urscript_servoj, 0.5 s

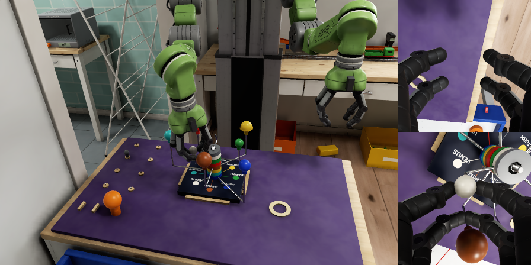R joints -13 24 17 61 138 133 20, 557 -57 929, -9 9 -99, -59 80 13, 16, tips 19 -15 145, 18 17 145, -18 4 142, -18 -5 142. L joints 18 -24 56 84 111 158 9, 405 304 985, 0 0 -100, -11 99 0, 38, tips 19 27 146, 18 -27 146, -18 -27 146, -18 27 146. Torso joints 823. Base. Camera 1203 155 1408, -82 -25 -52, -26 96 -6
servoj([-0.2301, 0.4227, 0.2908, 1.0588, 2.4025, 2.3206, 0.3410]) # right
rq_move(222) # right
set_thumb([0.019, -0.015, 0.145]) # right
set_index([0.018, 0.017, 0.145]) # right
set_middle([-0.018, 0.004, 0.142]) # right
set_ring([-0.018, -0.005, 0.142]) # right
servoj([0.3156, -0.4140, 0.9794, 1.4663, 1.9426, 2.7563, 0.1652]) # left
rq_move(177) # left
set_thumb([0.019, 0.027, 0.146]) # left
set_index([0.018, -0.027, 0.146]) # left
set_middle([-0.018, -0.027, 0.146]) # left
set_ring([-0.018, 0.027, 0.146]) # left
set_torso([0.823])
set_base([0.000, 0.000, 0.0000])

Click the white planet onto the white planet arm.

servoj([-0.2698, 0.3549, 0.3364, 1.1316, 2.3208, 2.3379, 0.3539]) # right
rq_move(249) # right
set_thumb([0.019, -0.010, 0.143]) # right
set_index([0.018, 0.009, 0.143]) # right
set_middle([-0.018, -0.002, 0.139]) # right
set_ring([-0.018, 0.001, 0.139]) # right
servoj([0.3159, -0.4168, 0.9862, 1.4634, 1.9393, 2.7601, 0.1614]) # left
rq_move(178) # left
set_middle([-0.018, -0.026, 0.146]) # left
set_torso([0.822])
set_base([0.000, 0.000, -0.0002])
